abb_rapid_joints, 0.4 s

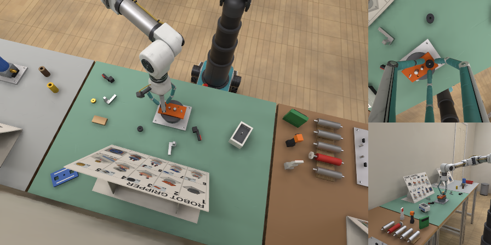R joints 80 45 -96 109 78 -80 -140, 547 -173 82, 0 0 -100, -90 -44 0, 31, tips 0 -22 199, 19 11 199, -19 11 200. Torso joints 412. Base. Camera 924 12 875, -38 -9 -92, -29 96 2
MoveAbsJ [80.4,44.6,-96.4,109.4,78.3,-79.9,-139.9], vmax, fine, tool0;
g_MoveTo 31.4;
Set_thumb [0.0,-22.0,199.1];
Set_index [19.0,10.9,199.3];
Set_middle [-19.4,11.2,199.8];
Set_torso [412.5];
Set_base [0.0,0.0,0.0];

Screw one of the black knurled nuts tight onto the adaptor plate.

MoveAbsJ [81.8,44.4,-98.7,109.2,78.8,-78.3,-163.8], vmax, fine, tool0;
g_MoveTo 31.5;
Set_thumb [0.0,-21.6,199.1];
Set_index [18.3,10.7,199.4];
Set_middle [-19.8,10.6,199.9];
Set_base [0.1,-0.1,0.0];
